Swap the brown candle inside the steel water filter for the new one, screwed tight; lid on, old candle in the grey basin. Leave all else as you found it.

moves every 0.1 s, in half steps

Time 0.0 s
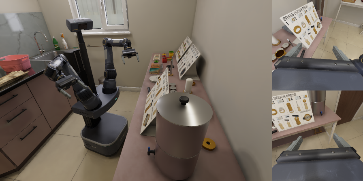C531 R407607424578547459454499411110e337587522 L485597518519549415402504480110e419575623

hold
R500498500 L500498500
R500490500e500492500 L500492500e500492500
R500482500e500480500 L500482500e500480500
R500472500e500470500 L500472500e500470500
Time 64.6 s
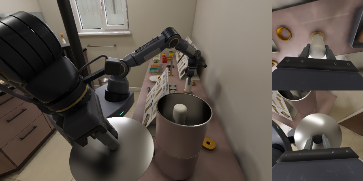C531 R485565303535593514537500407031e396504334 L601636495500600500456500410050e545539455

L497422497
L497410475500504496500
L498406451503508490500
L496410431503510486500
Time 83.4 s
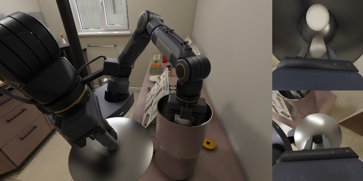C531 R485565303535593514537500407031e396505334 L537598338500600500598500483058e513517410

L501498502500386500500
L499500503500386500500
L499500503500386500500
L499498503500386500500
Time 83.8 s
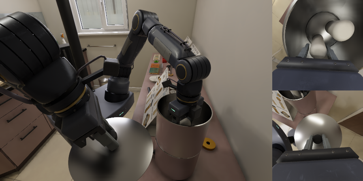C531 R484565303535593514537500407031e396505334 L537598338500600500579500561058e508516407

L499498503500384500500
L500498504500386500500
L500498504500388500500
L499498503498384501500
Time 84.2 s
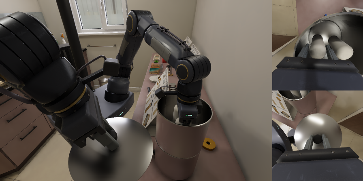C531 R485565303535593514537500407031e396505334 L537598338500600500506500600058e503515404

L499500503498386501500
L499500503500388500500
L499498503500386500500
L499498503500386500500
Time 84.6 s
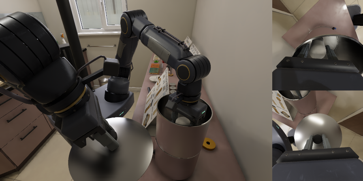C531 R484565302535593514537500407031e396505334 L537598338500600500430500572058e497515401

L500500504500412500500
L499498503500456500500
hold
hold
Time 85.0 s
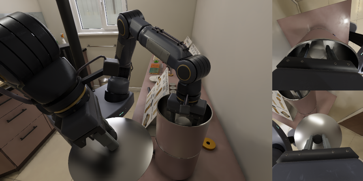C531 R484565303535593514537500407031e396505334 L537598338500600500412500548058e494515399

L501500504500502500460
L501500504500502500460
L499498503500500500460
L499498503500500500460
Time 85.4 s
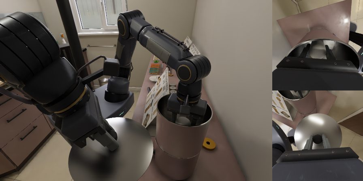C531 R485565303535593514537500407031e396505334 L537598338500600500412500548050e494515399

L499498503500500500490
L499498503500500500490
L499498503500526500490
L499498503500570500500
L499498503500602500500
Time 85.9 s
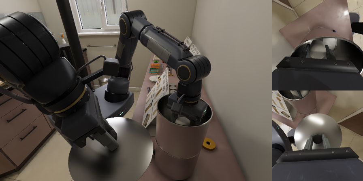C531 R484565303535593514537500407031e396505334 L537598338500600500433500574050e496515400

L499498503500612500500
L499498503500612500500
L499498503500612500500
L499498503500612500500
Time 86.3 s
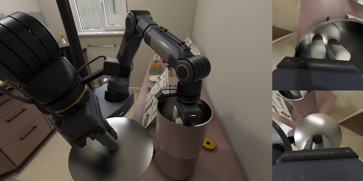C531 R485565303535593514537500407031e396505334 L537598338500600500509500600050e502515404

L499498503500616500500
L498498501500616500500
L498498501500616500500
L498498501500612500500
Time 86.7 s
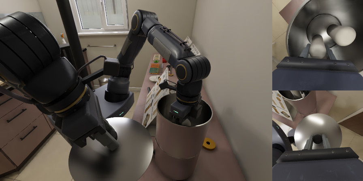C531 R485565303535593514537500407031e396505334 L537598338500600500574500568050e507516407

L498498501500614500500
L499498503500612500500
L499498503500616500500
L499498503500612500500
